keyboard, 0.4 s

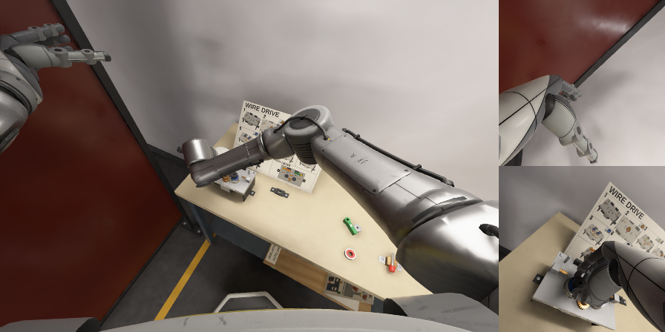R -117 657 508, -1 100 0, 55 1 83, 18, tips 15 31 134, 26 65 136, 6 66 134, -11 43 66. L -314 147 405, 51 10 85, 85 7 -52, 104, tips 9 10 133, 25 -112 135, 6 -113 135, -11 -113 131. Base. Camera 781, 0 78 62, 100 0 0

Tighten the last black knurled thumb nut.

R> a1 f1 s1 e30 x15 ring 0 1 -4 L> a1
